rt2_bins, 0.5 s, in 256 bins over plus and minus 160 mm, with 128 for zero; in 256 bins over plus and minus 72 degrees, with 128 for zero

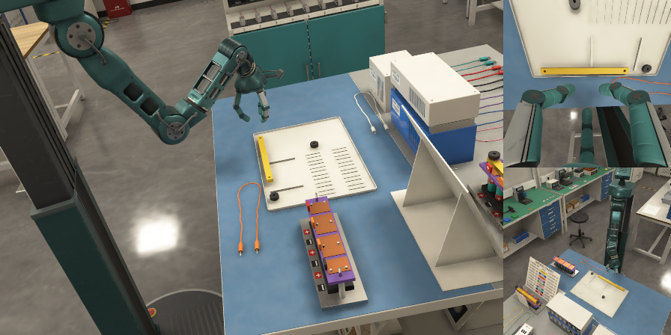R 484 124 179, -2 -4 -100, -67 -74 4, 44, tips 0 -30 153, 26 15 153, -27 15 152. Base. Camera 202 -1139 880, 15 81 -57, 94 -29 -18

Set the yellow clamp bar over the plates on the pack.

0 128 128 90 128 128 128 178 128 128 128 128 128 128 128 128 128 128 128 128
